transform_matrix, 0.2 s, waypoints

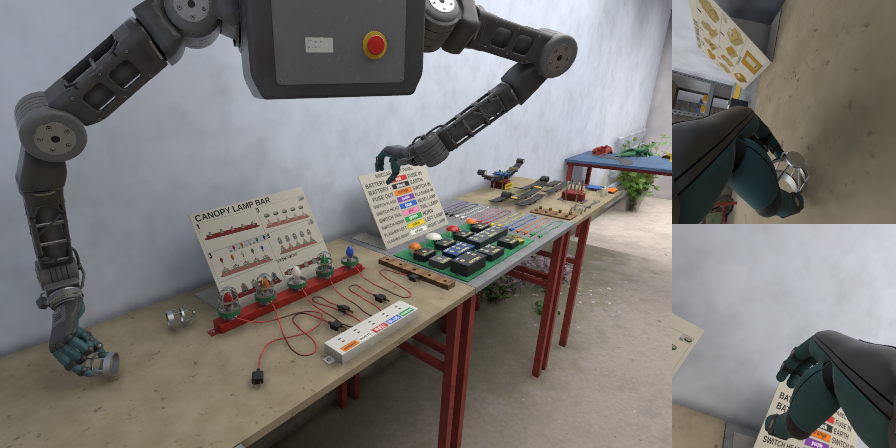R 318 -272 326, 57 10 -82, 80 15 58, 42, tips 15 18 124, 24 75 126, 6 75 125, -10 40 66. L 19 539 42, -13 -53 -84, 97 -23 -1, 29, tips 15 -16 124, 14 -76 125, 6 -44 67, -10 -40 60. Base. Camera -821 251 588, 90 -28 -32, -31 -95 -2
right matrix: -0.179 0.804 0.567 0.318 0.984 0.149 0.100 -0.272 -0.004 0.576 -0.817 0.326; gripper: 0.042; thumb: 0.015 0.018 0.124; index: 0.024 0.075 0.126; middle: 0.006 0.075 0.125; ring: -0.010 0.040 0.066
left matrix: 0.187 0.973 -0.134 0.019 0.818 -0.230 -0.528 0.539 -0.544 -0.010 -0.839 0.042; gripper: 0.029; thumb: 0.015 -0.016 0.124; index: 0.014 -0.076 0.125; middle: 0.006 -0.044 0.067; ring: -0.010 -0.040 0.060
base: 0.000 0.000 0.000

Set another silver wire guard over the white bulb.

left matrix: 0.147 0.984 -0.102 0.020 0.835 -0.179 -0.520 0.537 -0.530 -0.009 -0.848 0.064; gripper: 0.014; thumb: 0.016 -0.038 0.120; index: 0.017 -0.054 0.121; middle: 0.006 -0.044 0.064; ring: -0.010 -0.041 0.057
